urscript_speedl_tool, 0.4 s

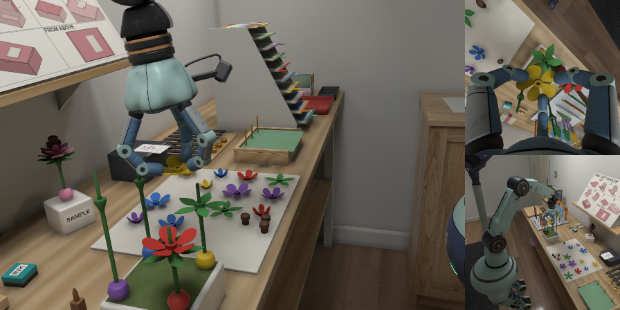R -88 218 531, 12 99 -4, -15 -2 -99, 44, tips 0 -32 135, 24 14 132, -25 15 132. Base. Camera 1236, -3 36 93, 100 7 0

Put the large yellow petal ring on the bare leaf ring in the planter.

speedl(in_tool([0.042, 0.010, 0.018, 0.00, 0.00, 0.00]), a=5)
rq_move(179)
set_thumb([0.000, 0.000, 0.000])
set_index([0.000, 0.000, 0.000])
set_middle([0.000, 0.000, 0.000])
set_base([0.000, 0.000, 0.000])
